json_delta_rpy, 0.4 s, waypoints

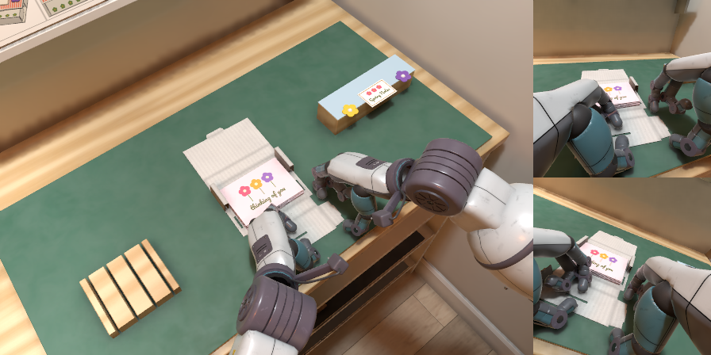R 561 -148 820, 4 21 -98, 100 -8 2, 36, tips 23 19 142, 22 98 144, 8 54 93. L 562 -63 809, 3 -57 -82, -100 3 -6, 7, tips 27 -39 131, 26 -78 135, 8 -54 93. Base. Camera 301 190 1579, 44 -31 -84, -61 -79 -2

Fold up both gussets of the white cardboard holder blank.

{"right": {"position": {"x": 1.0, "y": -0.5, "z": -6.6}, "rotation": {"roll": -0.3, "pitch": 1.2, "yaw": 0.0}, "grip": 0.23, "thumb": {"thumb_x": 0.2, "thumb_y": 7.1, "thumb_z": -2.7}, "index": {"index_x": 1.4, "index_y": -8.3, "index_z": -2.7}, "middle": {"middle_x": 0.0, "middle_y": -0.5, "middle_z": -3.5}}, "left": {"position": {"x": 1.7, "y": -0.3, "z": -10.1}, "rotation": {"roll": 0.1, "pitch": -0.1, "yaw": 0.1}, "grip": 0.07, "thumb": {"thumb_x": -5.4, "thumb_y": 2.2, "thumb_z": 3.6}, "index": {"index_x": 0.0, "index_y": -0.2, "index_z": 0.1}, "middle": {"middle_x": 0.7, "middle_y": 0.0, "middle_z": 0.1}}}
